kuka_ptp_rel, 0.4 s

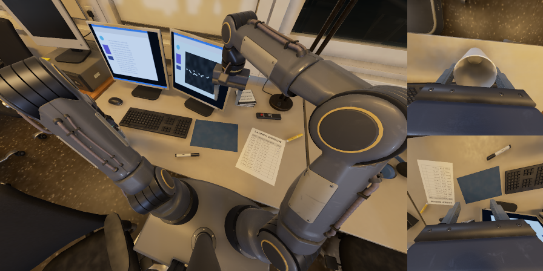R joints -45 40 -3 63 -13 91 44, 441 68 344, 0 0 -100, 0 100 0, 70. L joints 47 19 -19 96 -3 47 -62, 247 593 104, 0 0 -100, 0 100 0, 85. Torso joints 437. Camera 37 24 716, 50 17 -85, 32 -95 0

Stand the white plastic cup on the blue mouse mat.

R: PTP_REL {A1 -0.08, A2 -0.20, A3 -0.01, A4 0.32, A5 -0.09, A6 -0.30, A7 0.08}
R: GRIP(39.1)
L: PTP_REL {A1 0.06, A2 0.10, A3 0.00, A4 -0.16, A5 0.01, A6 0.14, A7 -0.06}
L: GRIP(76.0)
